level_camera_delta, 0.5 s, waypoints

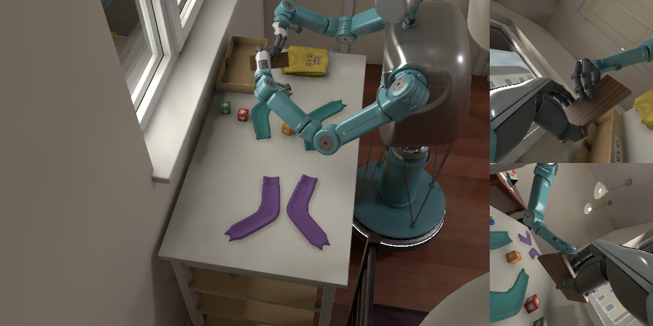R 41 1233 1563, -40 67 -63, 10 -64 -76, 12, tips 15 33 125, 21 60 126, 4 61 125. L -4 1236 1538, -9 64 76, 7 77 -64, 53, tips 15 -12 124, 21 -80 125, 4 -81 125. Base. Camera 1423, -4 77 64, 100 6 0

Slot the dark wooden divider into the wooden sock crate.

R500500500500500500488t501516495i499487496m500494498 L500500500500500500485t501487499i500507499m500505499 B500500500
